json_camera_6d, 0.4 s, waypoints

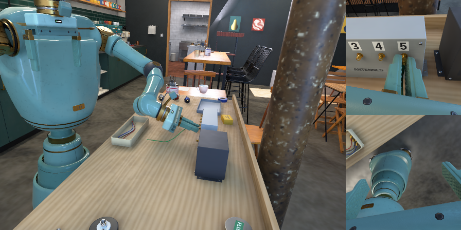R -309 -138 588, -5 94 35, -50 28 -82, 110. L 87 49 836, 91 41 8, -19 58 -79, 7. Base. Camera 1255, 5 -94 -35
{"right": {"position": [-0.309, -0.138, 0.588], "rotation": [0.866, 0.215, -0.452, -0.498, 0.279, -0.821], "gripper": 0.110}, "left": {"position": [0.087, 0.049, 0.836], "rotation": [0.369, -0.702, -0.609, -0.194, 0.583, -0.789], "gripper": 0.007}, "base": [0.000, 0.000, 0.000]}

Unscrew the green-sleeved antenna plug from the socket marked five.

{"right": {"position": [-0.308, -0.137, 0.588], "rotation": [0.866, 0.219, -0.450, -0.498, 0.279, -0.821], "gripper": 0.110}, "left": {"position": [0.087, 0.049, 0.837], "rotation": [0.517, -0.833, 0.198, -0.113, -0.295, -0.949], "gripper": 0.005}, "base": [0.000, 0.000, 0.000]}
